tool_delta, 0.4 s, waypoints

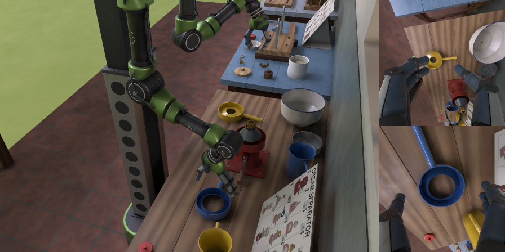R 64 939 829, 7 100 -5, 80 -9 -59, 126, tips 0 -81 142, 12 79 143, -12 80 143. L 299 690 1480, 0 100 0, 82 1 -57, 48, tips 0 33 145, 12 -32 147, -12 -32 147. Base. Camera 1041, -2 62 79, 100 3 0

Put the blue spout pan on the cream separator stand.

R479504511507495573500t500499500i500500500m500501500 L500500500500500500501t500500500i500499500m500499500 B500500500
